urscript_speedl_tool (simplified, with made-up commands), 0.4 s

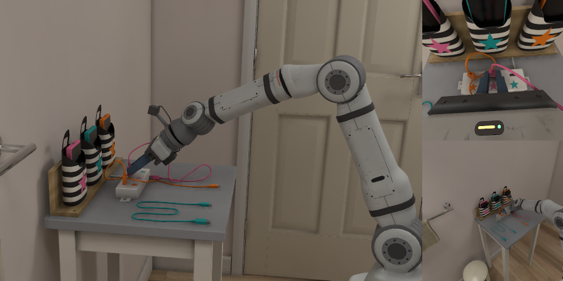R -187 504 1421, -75 66 9, 10 -2 100, 15. Base. Camera 1409, 1 28 96, 100 -3 0

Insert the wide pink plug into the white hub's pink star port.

speedl(in_tool([-0.028, -0.002, 0.024, 0.00, 0.00, 0.00]), a=5)
rq_move(255)
set_base([0.000, 0.000, 0.000])
